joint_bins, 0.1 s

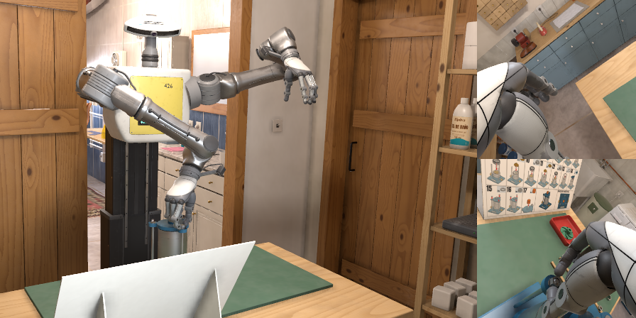R joints 88 35 -103 89 -114 85 -44, 613 -144 183, 0 0 -100, 52 -85 0, 8, tips 17 34 122, 18 68 124, 7 47 79, -11 43 71. L joints 69 97 -40 136 86 -79 62, 521 341 553, 0 0 -100, -100 0 0, 104, tips 9 10 133, 25 -112 135, 7 -113 135, -11 -113 131. Torso joints 934. Base. Camera 1878 -829 626, -81 56 -16, 56 83 4

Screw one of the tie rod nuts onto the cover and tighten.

130 137 123 141 112 107 106 19 128 128 128 128 128 128 128 128 128 128 128 128 128 128 128 128 128 128 128 255 128 128 128 128 128 128 128 128 128 128 128 128 128 128 128 128
